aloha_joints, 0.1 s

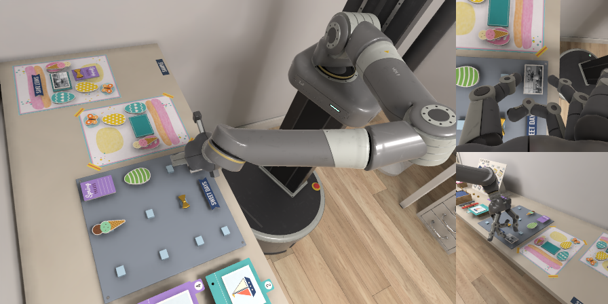R joints -57 81 -76 109 33 73 142, 519 -103 885, -20 -50 -84, -94 35 2, 53, tips 0 -33 176, 30 126 155, 0 43 178, -30 -25 119. Torso joints 789. Camera 916 242 1631, -52 -31 -80, -69 70 18
[-0.992, 1.420, -1.329, 1.898, 0.583, 1.267, 2.481, 0.35, 0.000, -0.033, 0.176, 0.030, 0.126, 0.155, 0.000, 0.043, 0.178, -0.030, -0.025, 0.119, 0.789]

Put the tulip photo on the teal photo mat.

[-0.989, 1.431, -1.317, 1.898, 0.600, 1.257, 2.483, 0.35, 0.000, -0.033, 0.176, 0.030, 0.126, 0.155, 0.000, 0.043, 0.178, -0.030, -0.025, 0.119, 0.789]
